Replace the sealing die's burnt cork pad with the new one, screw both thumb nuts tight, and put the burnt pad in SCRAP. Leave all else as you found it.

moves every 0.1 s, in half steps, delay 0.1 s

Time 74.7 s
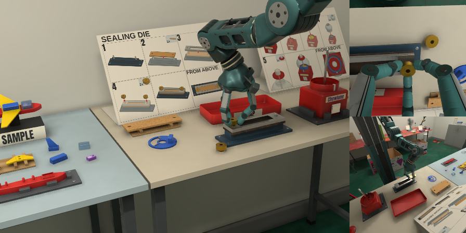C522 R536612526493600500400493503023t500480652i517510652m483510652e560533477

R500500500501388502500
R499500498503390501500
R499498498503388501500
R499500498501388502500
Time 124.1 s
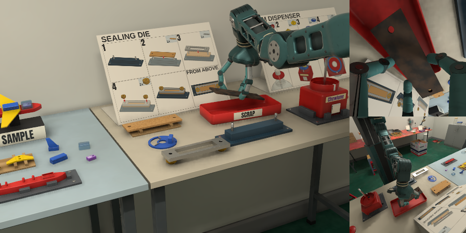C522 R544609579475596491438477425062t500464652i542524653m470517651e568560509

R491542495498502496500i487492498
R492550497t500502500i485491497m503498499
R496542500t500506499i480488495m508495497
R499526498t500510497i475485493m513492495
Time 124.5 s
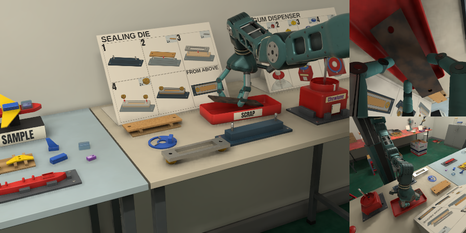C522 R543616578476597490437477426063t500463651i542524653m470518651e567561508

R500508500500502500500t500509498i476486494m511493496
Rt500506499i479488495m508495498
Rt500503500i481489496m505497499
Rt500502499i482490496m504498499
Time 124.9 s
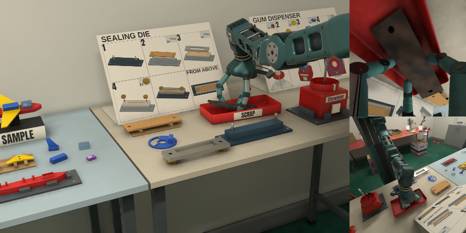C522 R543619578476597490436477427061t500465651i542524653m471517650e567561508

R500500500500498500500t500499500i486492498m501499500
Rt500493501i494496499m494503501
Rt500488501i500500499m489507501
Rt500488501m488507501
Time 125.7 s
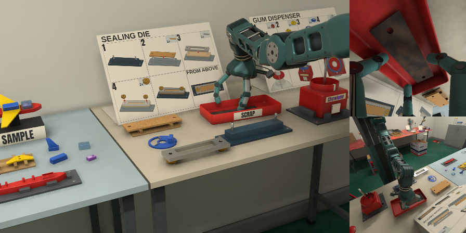C522 R543619578476597490437477426082t500450653i542524652m457525653e567561508

R499448498t500501500
R499450498
R500468500
R500488500
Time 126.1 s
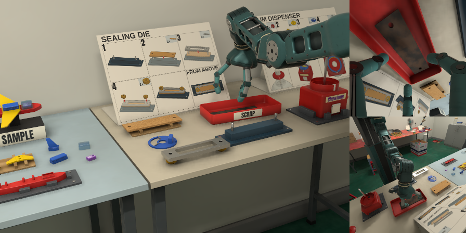C522 R543610578476597491437477426082t500451653i542525653m457525652e567559508

hold
hold
R500496500506502499500
R499490498515502499500
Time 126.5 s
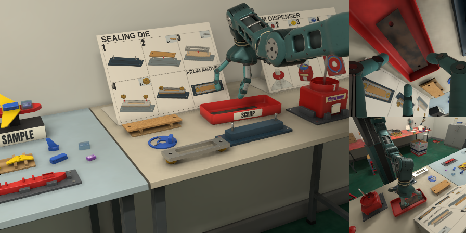C522 R543608578476597490437477426082t500451653i542525653m457525652e567559509

R500488496524504499500
R500484496529504499500
R500482496531504500500
R500482496533504500500
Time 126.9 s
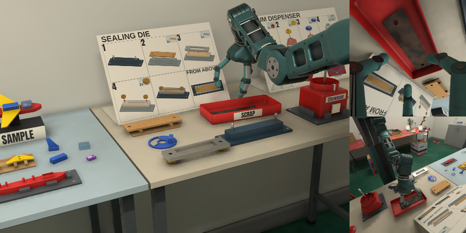C522 R543605578477597507435489425081t500451653i542525653m457525652e567571503

R500484496533504500500
R499484498533504500500
R499484498533504500500
R499482498533504500500
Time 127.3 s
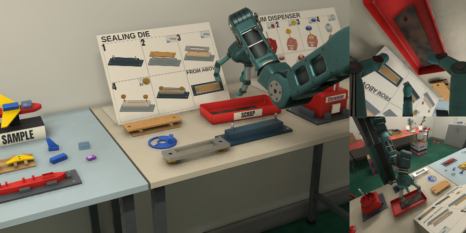C522 R543601578477592531432508427081t500451653i542525653m457525652e567582494

R500484496531504500500
R498486496529502499500
R499488498524502499500
R500492500517502498500
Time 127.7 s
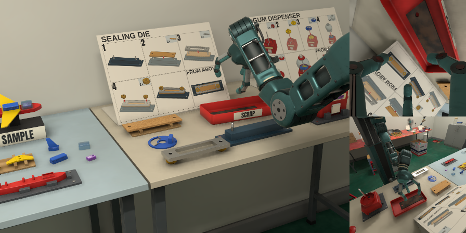C522 R543597578479583552431525432081t500451653i542525653m457525652e567591486

R500496500509502500500
hold
hold
B501500501
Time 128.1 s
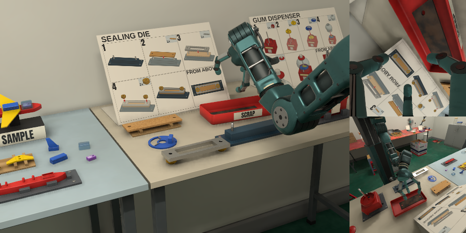C522 R543596578479578559430530435081t500451653i542525653m457525652e567593484

B506500510
B515500525
R496502500 B526501543
R492504502 B534502556
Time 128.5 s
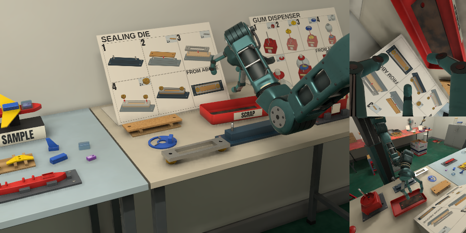C522 R537596577477578558432530433081t500451653i542525653m457525652e563593484

R489504501 B540502564
B541502565
B538502562
R504498498500498500500 B532502554
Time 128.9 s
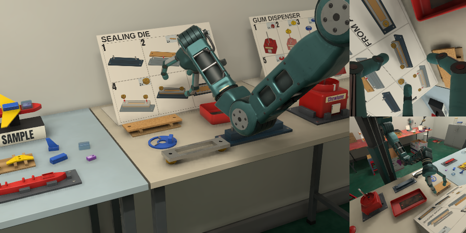C522 R495596571468578553445530422081t500451653i542525653m457525652e539593484

B524501539
B514501521
R507498501
hold
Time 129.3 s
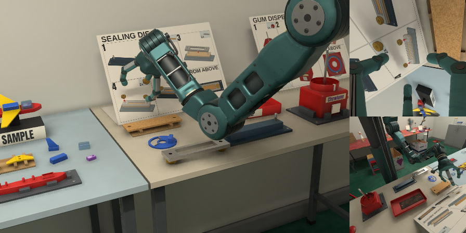C522 R468597562461579548456530416081t500451653i542525653m457525652e523593482

hold
R500498500500502500500
hold
R496502502500500500500
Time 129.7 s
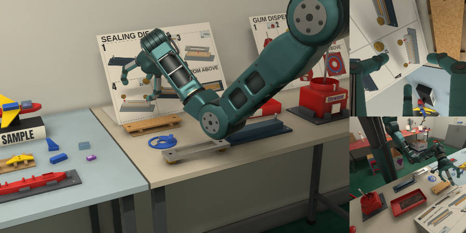C522 R470596563461578549455530416081t500451653i542525653m457525652e524593482

hold
hold
R502498499
hold
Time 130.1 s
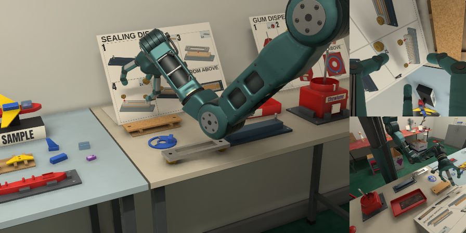C522 R470596563461578549455530416081t500451653i542525653m457525652e523593482

R500504500496502497500t500494500i505503500m495503500
R502508499490502494500t500492500i507504500m493504500
R505512496482504491500
R507518492477508489500
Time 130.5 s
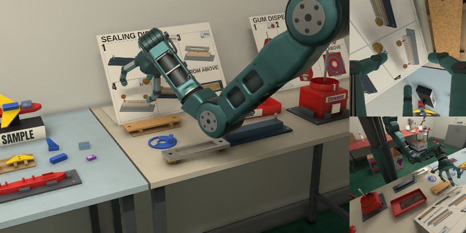C522 R470597563463581546455528415090t500447653i546526653m454527653e523592483

R509522491472510484500
R509522491472510483500
R507522492472510483500
R509522491472510483500
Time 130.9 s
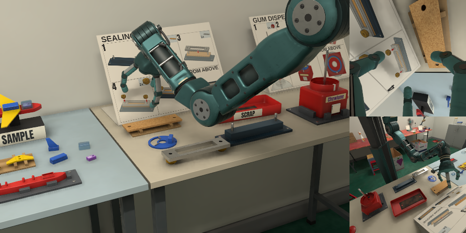C522 R472602561475591532452517414097t500443653i549528653m451528652e519586487

R510522493472510483500
R510522493473510480500
R507522492475510481500
R507520492479508484500
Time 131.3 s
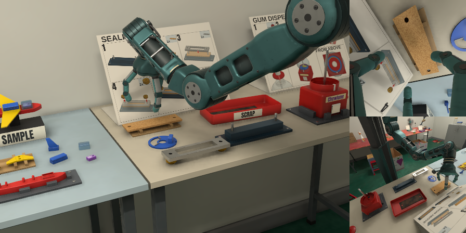C522 R474607558489599513447506416097t500443653i549528653m451528652e514577493

R506520495483506488500
R503522496489504492500
R501518497496502495500
R501510497
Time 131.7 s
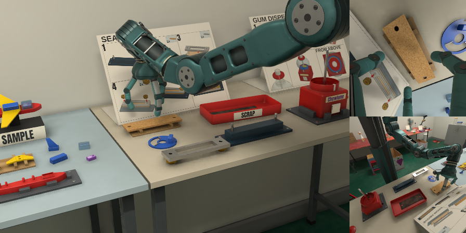C522 R476612557499600501443500418097t500443653i549528653m451528652e511569496

hold
hold
hold
R498522505
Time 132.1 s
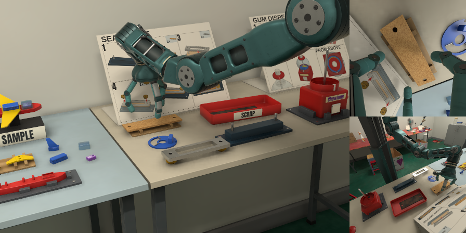C522 R476613557500600500443500418097t500443653i549528653m451528652e511569496

R495544507498502501500
R495548507
R497538504
R500522500
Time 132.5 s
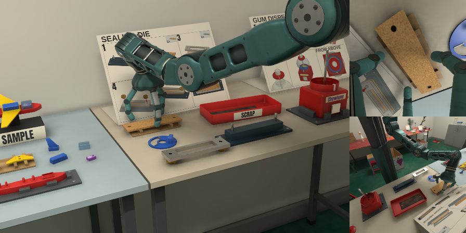C522 R475621558500600499442499419097t500443653i549528653m451528652e511568497

hold
hold
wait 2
Rt500506500i495497500m505497500
R500500500t500511500i490495500m510494500
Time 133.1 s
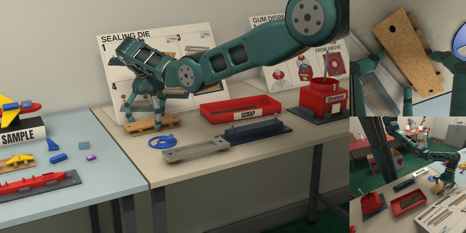C522 R475623558500600500442499419097t500443653i549528653m451528652e511569496

Rt500512500i490494500m510494500
Rt500512500i490494500m510494500
Rt500504499i494497499m506497499
R500500500t500509498i487492497m513492497
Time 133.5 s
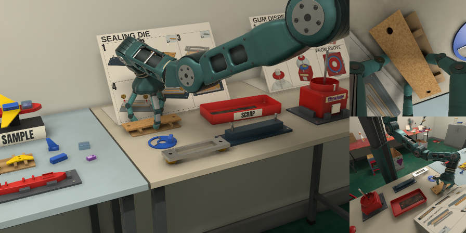C522 R475623558500600500442500419074t500456653i540523653m460523653e511569496

Rt500514496i478487493m520489494
Rt500515496i477487493
Ri478487494m515491496
hold
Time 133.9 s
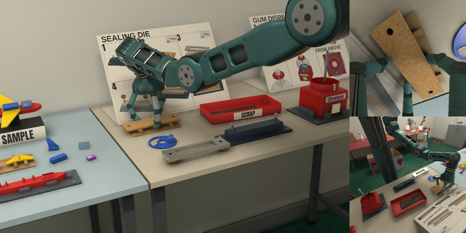C522 R475623558500600500442499419063t500461651i541523652m470517650e511569496

R500496500t500509498
R500476500502498499500m509495497
R503454496t500507499i477487494
R511450486506500504500t500506499i478487495m507496498
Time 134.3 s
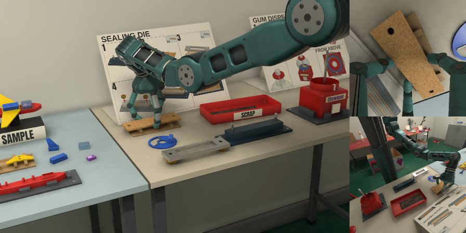C522 R475621558500600500442500418061t500464650i542524653m472516650e511569496

R522456472511500510500t500505499i479488495m506497498
R527462465512500512500t500503499i481489496m504498499
R533464458515500513500t500502499i483490496m503498499
R539468448520500515500i484491497m502499500
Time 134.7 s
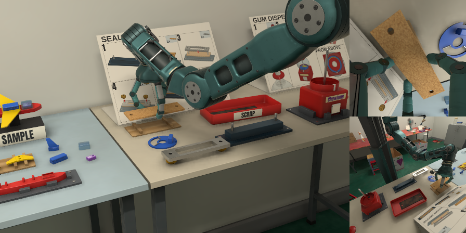C522 R479611553494600507442503418061t500464651i542524653m472516650e515579491

R546470438524500517500t500504499i482489496m504497499
R552468433525500519500t500507498i477487494m509495497
R554466432526500521500t500509498i476486493m511494496
R551468435526500521500t500508498i476486494
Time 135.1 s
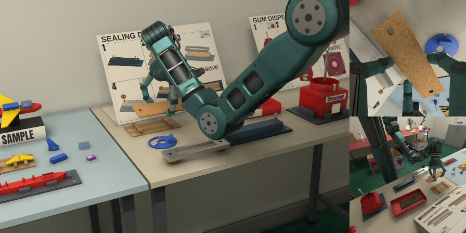C522 R488604541481595525442509419062t500463651i542524653m471516651e524595480

R547472442524500517500t500506498i477487494m508495497
R537478453518500514500t500505499i479488495m506496498
R526484465511500510500t500504499i480489495m505497498
R512492483507500505500i481489496m505497499
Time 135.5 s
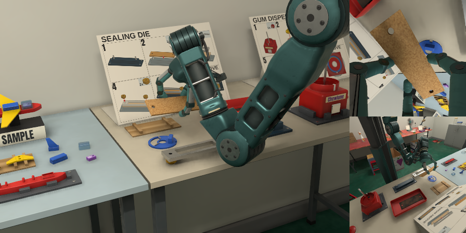C522 R497597529469586540440515421061t500464651i542524653m472516650e534605468

R503498496t500504499
Rt500505499i480488495m506497498
hold
hold
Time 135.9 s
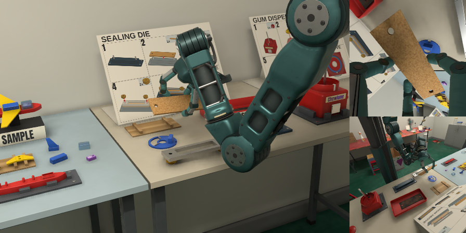C522 R499596527466584543440516422061t500464651i542524653m472516650e535606466

hold
Rt500504499i481489496m505497499 B497500494
B490500479
R503498501 B481501463
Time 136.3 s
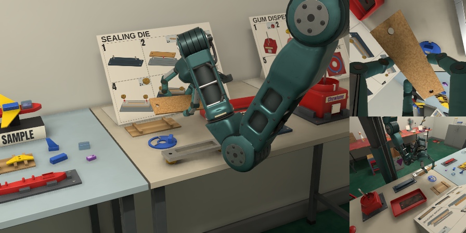C522 R501596529468584544438516423061t500464651i542524653m472516650e536606466

B474501454
B469501450
R504498498 B468501447
B470500448
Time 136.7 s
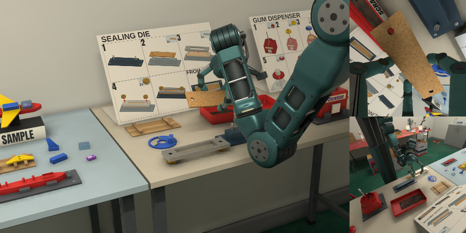C522 R529596536475584549426516435062t500464651i542524653m471516651e551606469

B475500457
B482499469
R496502500t500503499i482490496m504498498 B491499484
hold
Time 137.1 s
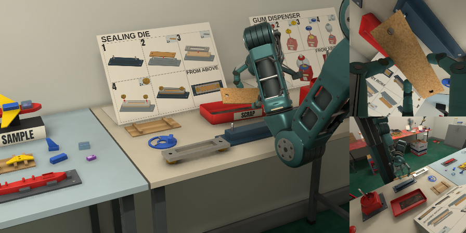C522 R552596537481584551418516444062t500464651i542524653m471516651e566606468

R494502501
Rt500506499i479488495m507496498
Rt500508498i476486494m510494497
hold
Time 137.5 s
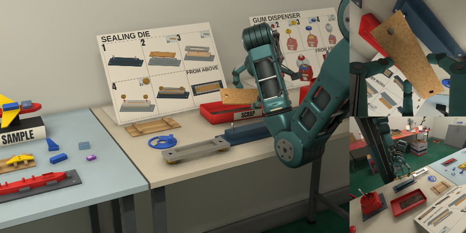C522 R550596538482584551419516444061t500464651i542524653m472516650e566606468

hold
Rt500506499i478487495m507496498
Rt500504499i479488495m506497498
Ri481489496m505497499
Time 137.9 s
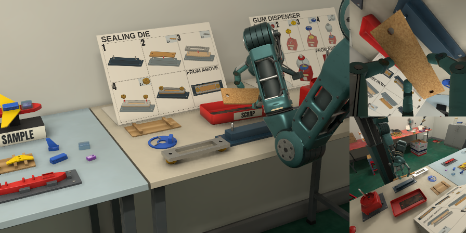C522 R551596538482584551418516445061t500464651i542524653m472516650e566606468

Rt500503499i482489496m504498499 B500500500
Ri482490496m503498499
Rt500503499
Rt500504499i481489496m505497499e504496494
R500502500t500505499i479488495m507496498
Rt500507498i478487494m508495497e509492487
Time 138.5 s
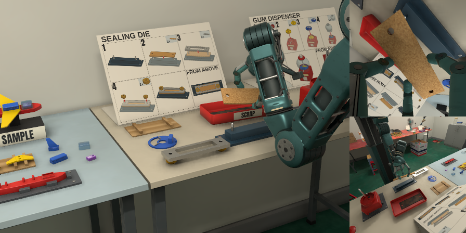C522 R551596538482584551418516445062t500463651i542524653m471517650e567606468

Re510488484
Rt500505499i479488495m507496498e512486483
Ri480488495m506497498e512486483
Rt500504499e513482480
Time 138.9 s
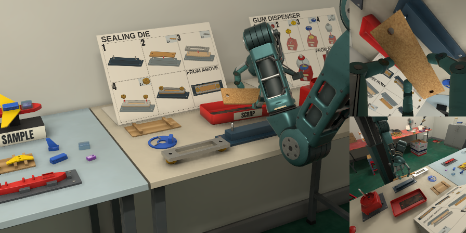C522 R551596538482584551418516445061t500464651i542524653m472516650e569603465

Ri481489496m505497499e514480478
Re514478478
Rt500503499m504498499e516476477
Re515472475
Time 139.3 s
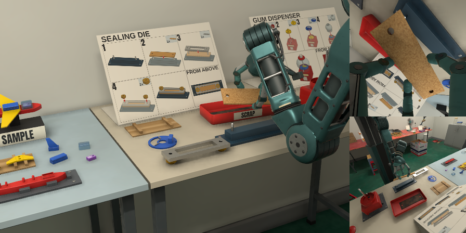C522 R551596538482584551418516445061t500464651i542524653m472516650e571599460

Ri482489496e516470474
Rt500505499i480489495m506497498e516468474
Rt500506499i479488495m507496498e516466474
Re516464477
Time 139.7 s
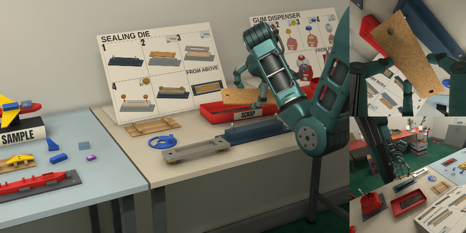C522 R551596538482584551418516445062t500464651i542524653m472516650e575593455

Re514464478
Rt500504499i480489496m505497499e513464480
Rt500503499i482490496m504498499e513464480
Rt500502499i484491496m502499499e511462481
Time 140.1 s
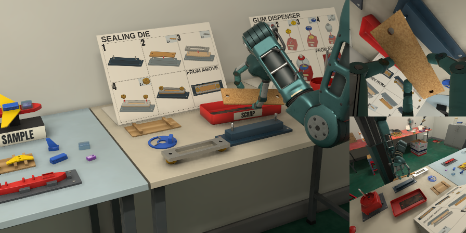C522 R551596538482584551418516445061t500464651i542524653m472516650e578585451

Rt500501500i484491497e512462483
Re510462484
Rt500506499i479488495m508496498e509462487
Rt500508498i477487494m510494497e509460487
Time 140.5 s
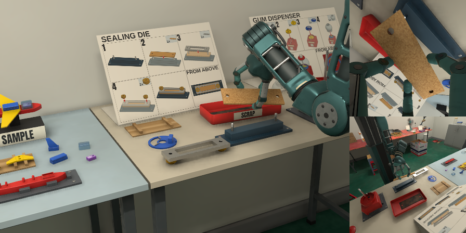C522 R551596538482584551418516445062t500463651i542524653m471517650e580577447

Rm509495497e507460488
Rt500505498i479488495m506497498e508460489
Rt500502499i482490496m503498499e506460490
Rt500501500i484491497m501499500e505458491
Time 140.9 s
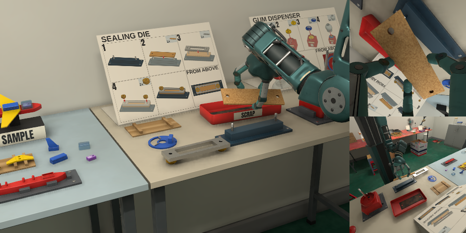C522 R551596538482584551418516445061t500464651i542524653m472516650e581568445

Rm502499500e505458493
Rt500506499i479488495m507496498e504458494
Ri478488495m508495497e502458495
Rt500505498i480488495m507496497e503460496
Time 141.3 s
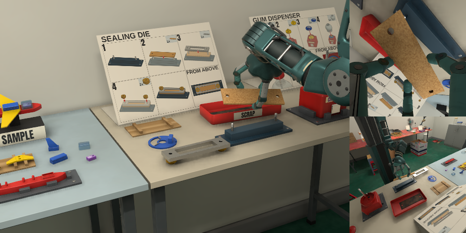C522 R551596538482584551418516445062t500463651i542524653m471517651e582559443

Rt500503499i482490496m504498499e501466497
R500498500t500501500i484491497m502499500e502472499
Rt500502499i483490496m503498499e500476500
Rt500504499i481489496m505497498e500480500
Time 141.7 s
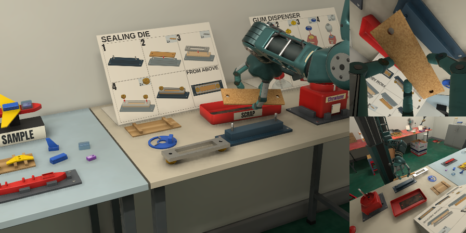C522 R551596538482584551418516445062t500463651i542524653m471517651e583552443

Re500482500
Rt500506499i479488495m507496498
R500498500t500507498i478487494m508495497e500490500
Rt500506499i478487495e500490500
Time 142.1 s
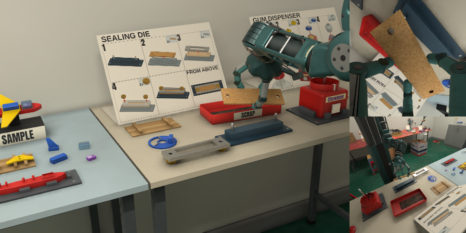C522 R551596538482584551418516445061t500464651i542524653m472516650e583548443

Rt500505499i480488495m506497498
Rt500504499i481489496m505497499
Rt500503499i482489496m504498499
Rt500502499i483490496m503498499
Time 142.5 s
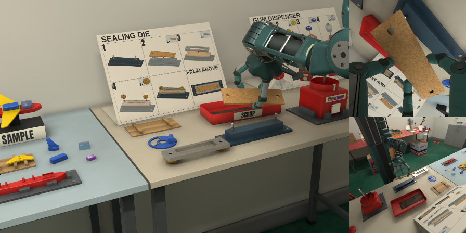C522 R551596538482584551418516445061t500464651i542524653m472516650e583547443

Rm503498499
Rt500503499i482490496m504498499
R505500497496498497500t500506499i478487495m508496498
R513502494489494492500t500508498i476486494m510494497
R523504489480492487500t500508498
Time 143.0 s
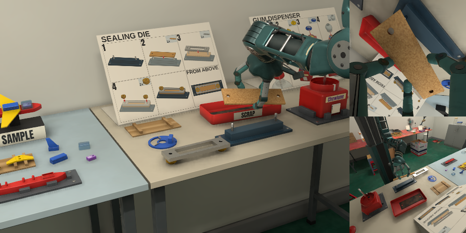C522 R552596537482585549419516443061t500464651i542524653m472516650e583547443

R531504487474488484500t500507498i477487494m508495497
R537506484472486483500t500504499i479488495m506497498
R539508484470486483500t500503499i481489496m504498499
R537508484468486484500t500502499i482490496m503498499
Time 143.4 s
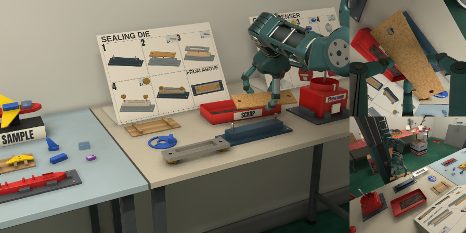C522 R559598534489594531427513434061t500464651i542524652m472516650e582547445

R537506484468484484500
R537508484471484485500t500504499i481489496m505497498
R533508486472486487500t500507498i477487494m509495497
R526506490477490489500t500508498i476486493m510494496
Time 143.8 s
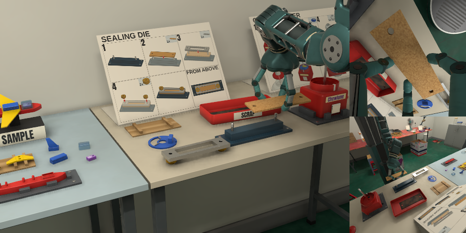C522 R567600530498600508436505424062t500464651i542524653m472516650e581546449

R519502493483492493500
R513502494489494496500i476486494m509495497
hold
Rt500506499i477487495m507496498
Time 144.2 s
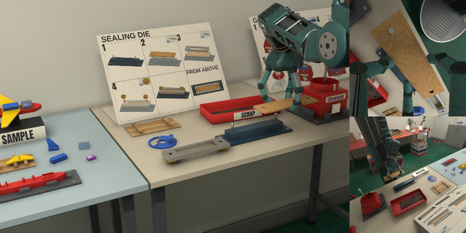C522 R571601528502600497440498420060t500465650i542524652m472516650e581545453

Rt500505499i478487495
hold
Rt500504499i479488495m506497498
R495502503t500503499i481489496m505497499
R480508510m504498499
R462514518
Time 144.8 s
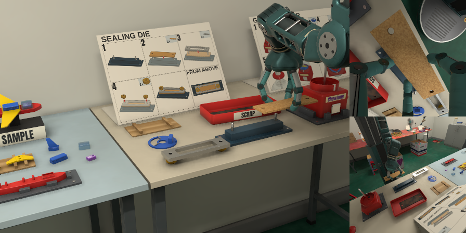C522 R570601528502600497440499420061t500464651i542524653m472516650e581545453

R442522528t500505499i480488495m506497498
R432528533t500506499i478487495m507496498
R433528532m508496498
R445526524
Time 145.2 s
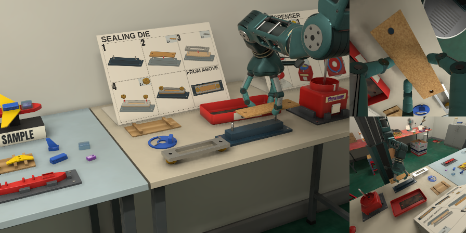C522 R558606534502600497440499420061t500464651i542524653m472516650e575543461

R466528517t500504499i480488495m506497498
R486526507t500503499i482489496m504498499
R496516500t500501500i483490497m502499500
Ri484491497m501499500
